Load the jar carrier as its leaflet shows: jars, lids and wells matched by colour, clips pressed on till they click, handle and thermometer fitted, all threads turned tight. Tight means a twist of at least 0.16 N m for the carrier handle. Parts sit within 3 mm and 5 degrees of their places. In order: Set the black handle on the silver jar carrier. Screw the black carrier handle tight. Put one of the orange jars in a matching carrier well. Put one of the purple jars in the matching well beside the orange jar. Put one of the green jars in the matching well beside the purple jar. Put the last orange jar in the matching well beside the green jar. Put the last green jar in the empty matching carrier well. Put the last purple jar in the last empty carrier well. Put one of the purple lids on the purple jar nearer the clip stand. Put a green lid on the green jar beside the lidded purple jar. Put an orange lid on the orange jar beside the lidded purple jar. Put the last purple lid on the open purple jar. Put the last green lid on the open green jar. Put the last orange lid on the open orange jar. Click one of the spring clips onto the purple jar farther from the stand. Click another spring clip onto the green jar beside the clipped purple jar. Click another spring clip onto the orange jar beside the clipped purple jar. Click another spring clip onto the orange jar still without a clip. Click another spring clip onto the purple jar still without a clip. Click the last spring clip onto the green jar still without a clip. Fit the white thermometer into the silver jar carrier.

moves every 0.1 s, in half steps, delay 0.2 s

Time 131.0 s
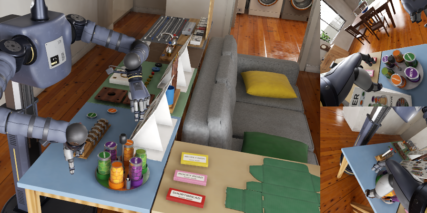C528 R431715528500600500469500595067t515506624i524587626m507587625r490541566l479539560e367650504 L487694592502600498465502594067t515494624i524412625m506413625r490460566l479461559e485659695

L468556611
L461554610
L458552607
L452554603
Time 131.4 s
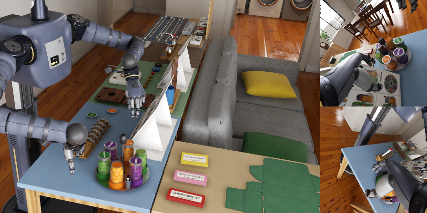C528 R431715528500600500469500595067t515506624i524587626m507587625r490541566l479539560e367650504 L481705617502600498465502594067t515494624i524412625m506413625r490460566l479461559e478663721

L445554601
L439554597
L434554595
L428552591
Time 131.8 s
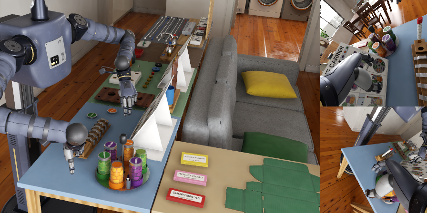C528 R431715528500600500469500595067t515506624i524587626m507587625r490541566l479539560e367650504 L471716640501600498465502594067t515494624i524412625m506413625r490460566l479461559e463661744

L427552587500502500500
L423552584
L420552581
L421550578
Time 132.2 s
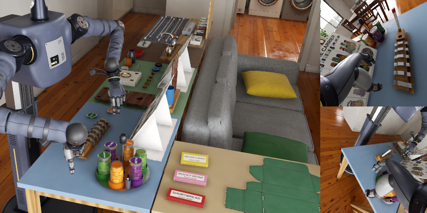C528 R431715528500600500469500595067t515506624i524587626m507587625r490541566l479539560e367650504 L454729662502600498466502594067t515494624i524412625m506413625r490460566l479461559e444650762

L424548575
L428546573
L429544571
L442534555
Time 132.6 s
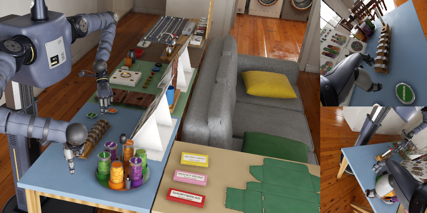C528 R431715528500600500469500595067t515506624i524587626m507587625r490541566l479539560e367650504 L438738677501600498466502594067t515494624i524412625m506413625r490460566l479461559e439643765

L463522536498502501500
L483510517
L496504506
hold
